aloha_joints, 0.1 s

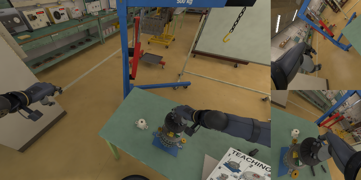R joints 45 78 -74 133 31 -44 47, 417 -242 1060, 10 0 -100, 89 45 9, 30, tips 15 24 124, 23 68 125, 6 69 125, -10 42 56, -22 42 51. L joints -18 68 23 131 51 -53 11, 479 370 1202, 38 13 -92, -88 36 -31, 26, tips 15 -18 124, 15 -75 125, 6 -44 74, -10 -40 66, -21 -39 60. Torso joints 890. Base. Camera 130 -3 1603, 70 -2 -72, -3 -100 0
[-0.322, 1.186, 0.396, 2.282, 0.897, -0.929, 0.184, 0.27, 0.015, -0.018, 0.124, 0.015, -0.075, 0.125, 0.006, -0.044, 0.074, -0.010, -0.040, 0.066, -0.021, -0.039, 0.060, 0.783, 1.356, -1.300, 2.322, 0.534, -0.767, 0.826, 0.31, 0.015, 0.024, 0.124, 0.023, 0.068, 0.125, 0.006, 0.069, 0.125, -0.010, 0.042, 0.056, -0.022, 0.042, 0.051, 0.890, 0.000, 0.000, 0.000]

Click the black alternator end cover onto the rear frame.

[-0.322, 1.185, 0.396, 2.283, 0.896, -0.930, 0.184, 0.27, 0.015, -0.019, 0.124, 0.015, -0.075, 0.125, 0.006, -0.044, 0.074, -0.010, -0.040, 0.066, -0.021, -0.039, 0.060, 0.807, 1.356, -1.318, 2.326, 0.681, -0.777, 0.713, 0.16, 0.017, 0.048, 0.117, 0.022, 0.057, 0.122, 0.006, 0.056, 0.120, -0.010, 0.042, 0.057, -0.022, 0.042, 0.051, 0.890, 0.000, 0.000, 0.000]
